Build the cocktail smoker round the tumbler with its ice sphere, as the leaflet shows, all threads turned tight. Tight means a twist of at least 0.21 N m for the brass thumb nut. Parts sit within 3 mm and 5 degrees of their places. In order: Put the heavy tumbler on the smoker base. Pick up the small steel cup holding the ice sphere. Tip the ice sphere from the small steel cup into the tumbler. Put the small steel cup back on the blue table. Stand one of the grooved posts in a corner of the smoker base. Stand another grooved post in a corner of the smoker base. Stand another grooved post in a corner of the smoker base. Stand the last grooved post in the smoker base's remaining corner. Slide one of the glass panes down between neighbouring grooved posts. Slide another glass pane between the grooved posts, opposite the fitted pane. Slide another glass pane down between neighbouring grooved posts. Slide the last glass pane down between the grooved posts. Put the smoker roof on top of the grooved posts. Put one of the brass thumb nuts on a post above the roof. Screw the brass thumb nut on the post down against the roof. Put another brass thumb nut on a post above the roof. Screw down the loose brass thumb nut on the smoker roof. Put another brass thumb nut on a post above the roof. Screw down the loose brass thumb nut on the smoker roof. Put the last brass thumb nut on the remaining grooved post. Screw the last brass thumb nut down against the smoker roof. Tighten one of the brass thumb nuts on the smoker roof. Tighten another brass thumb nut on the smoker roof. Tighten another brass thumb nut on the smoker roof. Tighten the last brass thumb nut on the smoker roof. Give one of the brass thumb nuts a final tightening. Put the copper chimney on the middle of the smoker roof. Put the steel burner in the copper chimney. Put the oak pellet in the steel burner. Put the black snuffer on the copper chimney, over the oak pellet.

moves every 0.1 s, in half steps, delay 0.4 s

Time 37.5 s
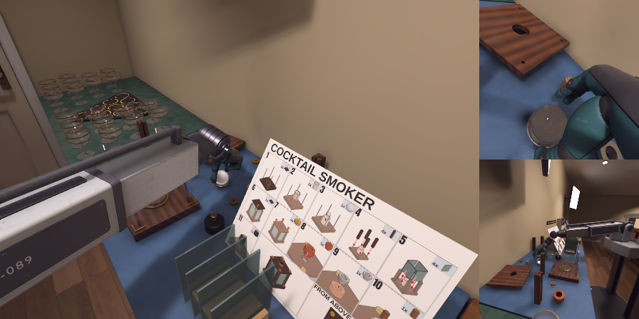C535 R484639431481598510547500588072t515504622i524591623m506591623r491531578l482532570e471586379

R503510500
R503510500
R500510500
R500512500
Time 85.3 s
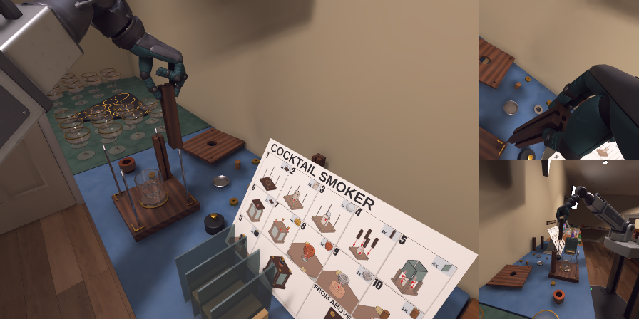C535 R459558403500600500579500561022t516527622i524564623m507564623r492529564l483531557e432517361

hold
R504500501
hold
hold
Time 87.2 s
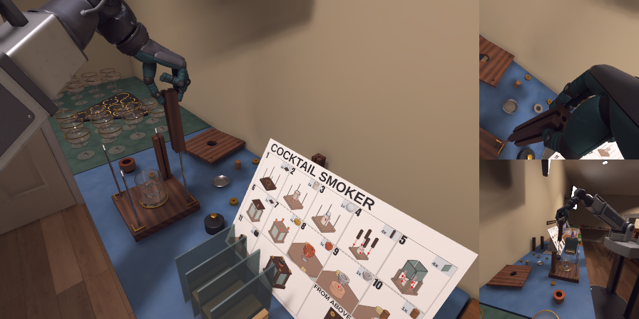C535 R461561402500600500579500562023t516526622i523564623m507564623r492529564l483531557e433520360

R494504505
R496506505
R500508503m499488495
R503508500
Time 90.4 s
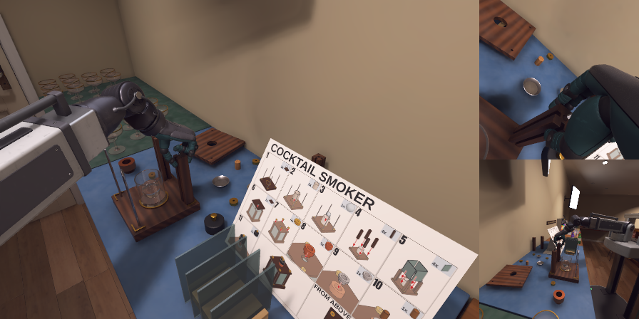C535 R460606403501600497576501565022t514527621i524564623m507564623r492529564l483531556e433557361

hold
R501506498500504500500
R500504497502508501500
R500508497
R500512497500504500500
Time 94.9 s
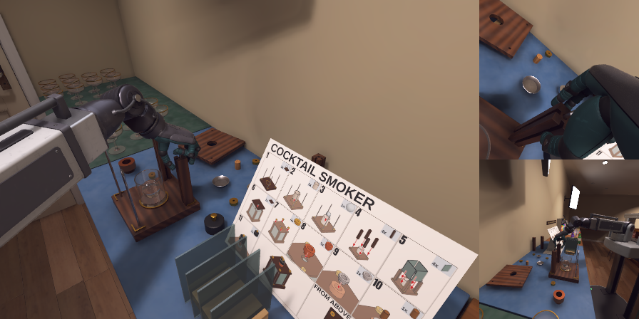C535 R460608403500600497579501562043t516519622i523577623m505577623r492530569l483530561e432558360

Rr500501502
Rl500501502
Rr500501501
hold
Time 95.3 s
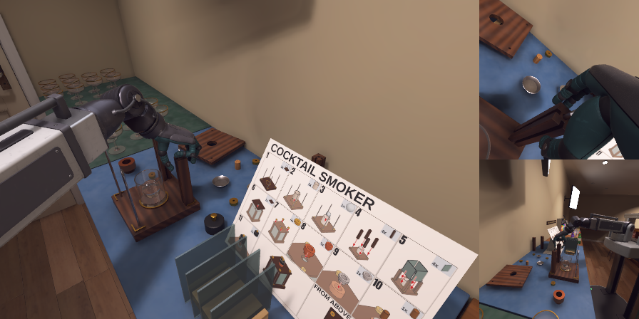C535 R460608403500600497579501562047t515517622i523578623m506578623r491530576l482531568e432558361

hold
R501478498t500503500i500504500m500499500r500500499
R498450499t500508499i500501500m500497499r500499496l501499497
R501426498t500499500i500502500m500501500r499500500l500500501
R508418499500502500500
R536434502504516501500r500501502
R565458504507528500500
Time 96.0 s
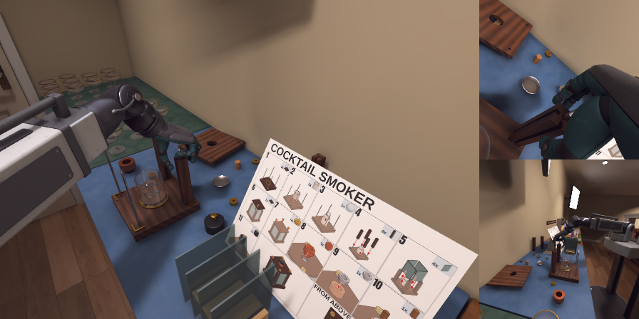C535 R460604403500600497579501562046t515518622i523580623m506578623r492531578l482532570e432554360

R581480506509534502500
R585490507509536502500r500500499
R585494507509538502500t500503500i500503500m500498500l501500500
R585494507509538502500t501508499i500501500m500496499r500499497l501500498
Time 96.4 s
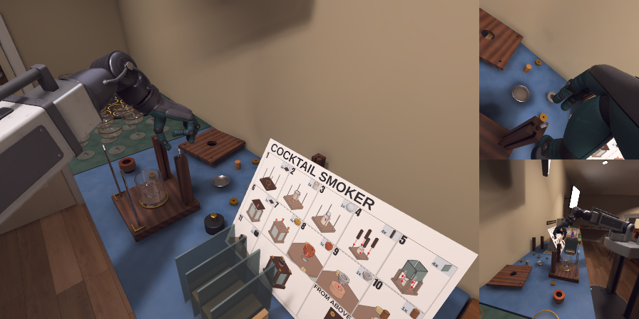C535 R464589403500600500583500556048t515517622i523581623m506579623r491531579l481532570e436542362

R584494506510536500500t501513498i500498500m500494499r500499496l502499496
R584496506510536500500t501515497i500494500m500493499r500499496
R584496506510536500500t499493501i500497500m500504501r500500501l500501502
R584494506510536497500l500501502
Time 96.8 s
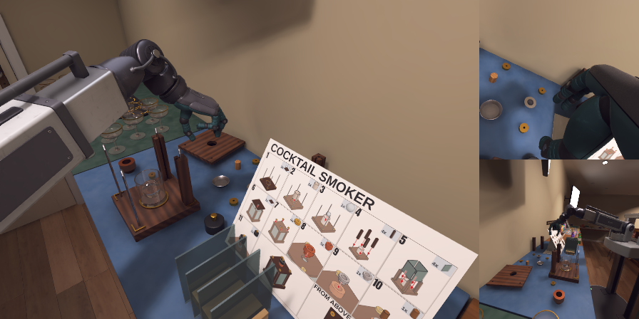C535 R482587405499600506595499531048t515517622i523582623m506578623r491532578l482532570e449541368

R584494506510538497500
R582494504510538497500l500500502
R581494506508536496500
R582494507508536496500
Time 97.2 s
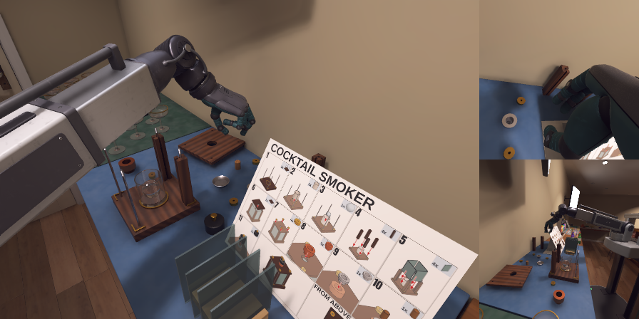C535 R500586407501599514600498504036t515525621i523578623m506575623r492531576l482532568e462540374

R582494507508536496500
R581494506509536494500
R581496506508538493500
R581500509506538495500
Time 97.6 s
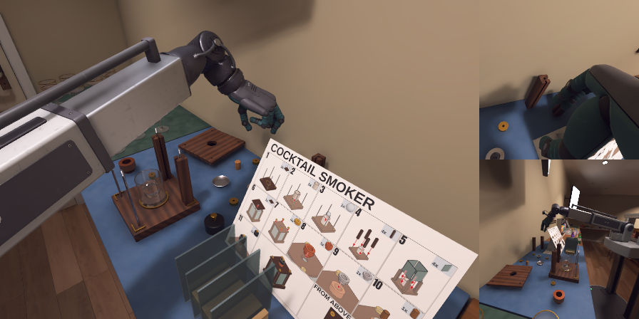C535 R518584408508598519597497475048t515516622i523578623m506579623r492531578l482532570e475540382

R582512507508538496500
R578528506509534494500
R565552507506528495500
R551572506504522495500
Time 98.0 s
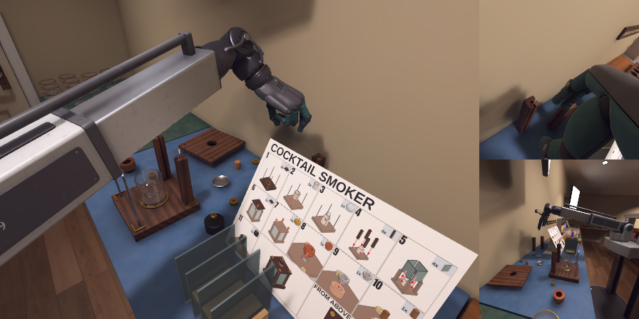C535 R536583410517596522586496449048t515516622i523578623m506579623r492531578l482532570e490540391

R530570503502514497500
R512556501501506498500
R503532500
R501510498
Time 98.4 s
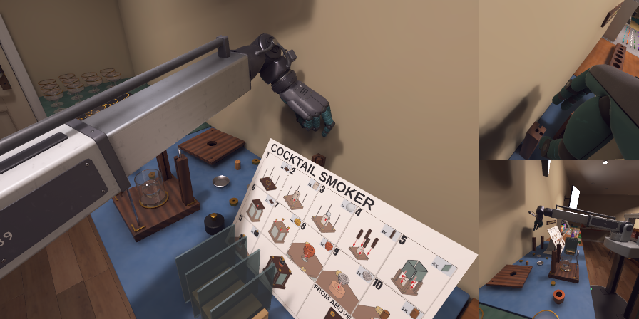C535 R552592411525594522571497430048t515516622i523579623m506579623r492531578l482532570e503550398

hold
hold
hold
hold
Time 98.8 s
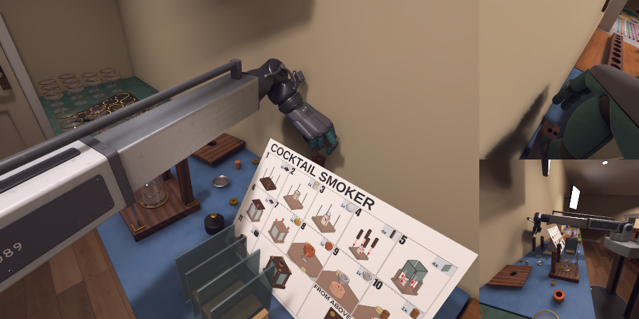C535 R555602412527594521568497427048t515516622i523579623m506579623r492531578l482532570e504557399

R500498500
hold
R498500499
R500500500
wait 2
R500510497503508502500
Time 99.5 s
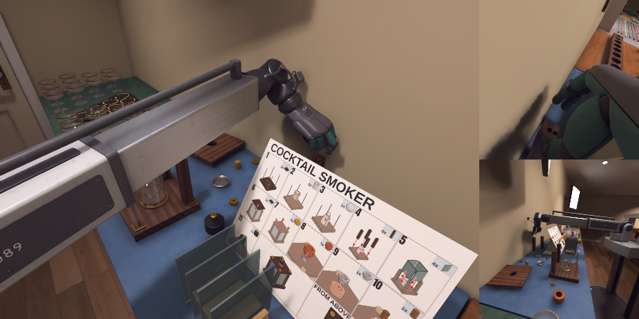C535 R554602412527594521568497427048t515516622i523579623m506579623r492531578l482532570e504557399

R498522496505516504500
R498542499505516504500
R500556500503510502500
R500552500
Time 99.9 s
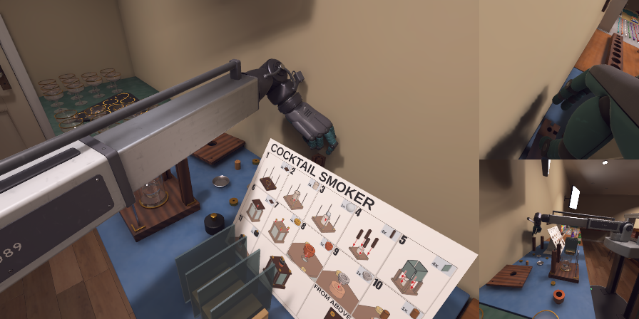C535 R554602411527594521566498425048t515516622i523579623m506579623r492531578l482532570e504557399

R501538498
R501520498
hold
R500500500
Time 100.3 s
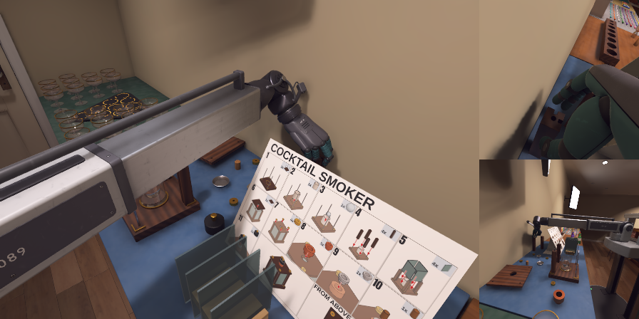C535 R554613411527594521560501420048t515516622i523579623m506579623r492531578l482532570e505565401

hold
Rt500503500i500504500m500498500
Rt500506500i500501500m500494500
Ri500501500
Rt500504500i500501500m500494500
Rt500503500i500501500m500494500
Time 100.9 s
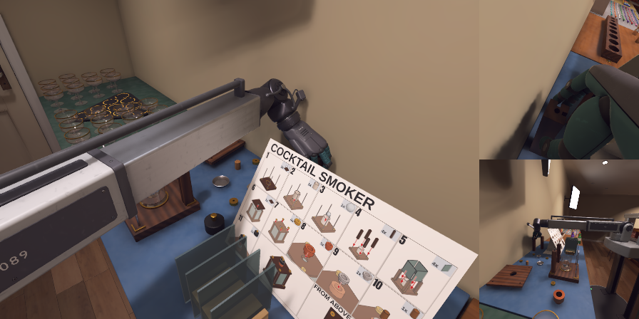C535 R554615411527594521560501420048t515516622i523579623m506579623r492531578l482532570e505568401

Rt500503500m500494500
Rt500503500m500494500
Rt500504500m500494500
Rt500504500m500494500
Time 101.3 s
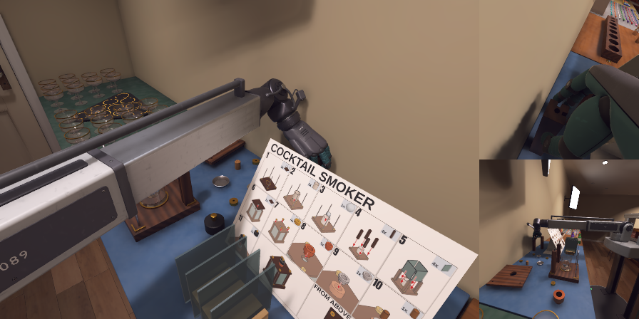C535 R554615411527594521560501420039t515522622i523581623m506572623r492531578l482532570e505568401

Rt500501500m500499500
Rt500505498i500502499m500496498
Rt501516495i500497500m499491496r500499496l501500498
Rt502525491i499491500m499486494l502499496
